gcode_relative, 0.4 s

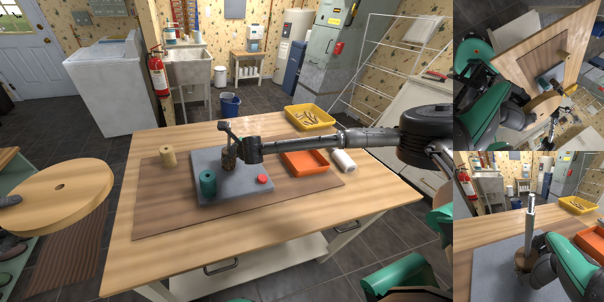R 547 -197 101, 39 37 -84, 69 -72 0, 48, tips 15 15 124, 21 77 125, 4 78 126, -12 73 122, -27 89 109. L 340 234 300, 19 -97 12, -13 9 99, 13, tips 16 -32 125, 21 -61 125, 5 -59 125, -12 -56 122, -28 -57 109. Base. Head -19 40. Camera 96 -27 553, 70 -25 -67, -32 -95 1

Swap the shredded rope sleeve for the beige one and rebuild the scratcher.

T1 G91 G1 X0.5 Y-0.2 Z25.1 A0.0 B0.0 C0.5 S30.5
T1 M100 (thumb) 0.1 1.6 0.0
T1 M100 (index) -0.4 -1.7 -0.5
T1 M100 (middle) 0.5 -1.8 -0.5
T1 M100 (ring) 0.0 -1.4 0.0
T2 G91 G1 X0.0 Y0.0 Z0.0 A0.0 B0.0 C0.0 S0.6
